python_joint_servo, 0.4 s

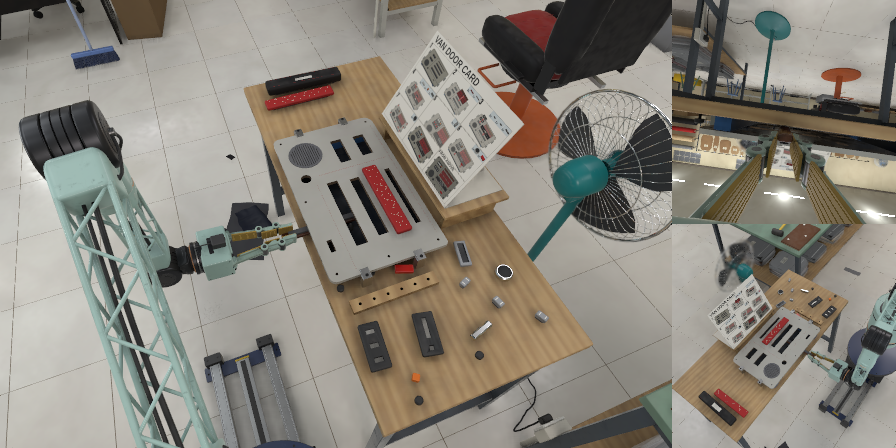R joints -5 62 121 -85 85 2, 643 -282 27, -1 -100 -8, 100 -1 0, 25. Torso joints 30. Base. Camera -21 -177 1036, 53 -21 -82, -36 -93 0
arm.servo_j([-0.089, 1.078, 2.108, -1.480, 1.489, 0.041])
arm.gripper.move(0.025)
torso.move(0.030)
base.move(0.000, 0.000, 0.000)

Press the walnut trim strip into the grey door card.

arm.servo_j([-0.036, 1.083, 2.035, -1.485, 1.497, -0.023])
arm.gripper.move(0.010)
